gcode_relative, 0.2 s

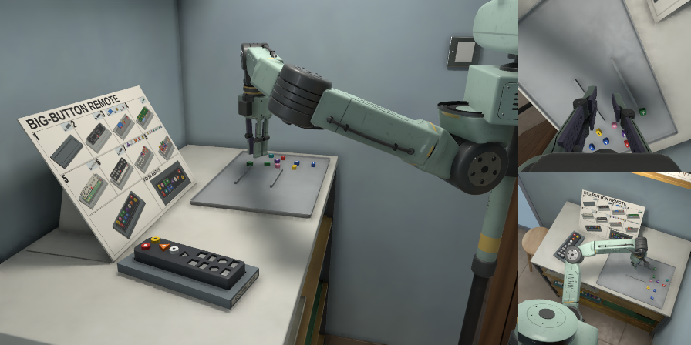R 705 -212 95, -1 1 -100, 84 -54 -1, 26. Camera 444 846 419, 22 -92 -34, -97 -23 0

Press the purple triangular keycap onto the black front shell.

G91 G1 X-8.2 Y-46.5 Z0.7 A-0.1 B0.1 C2.6 S25.6
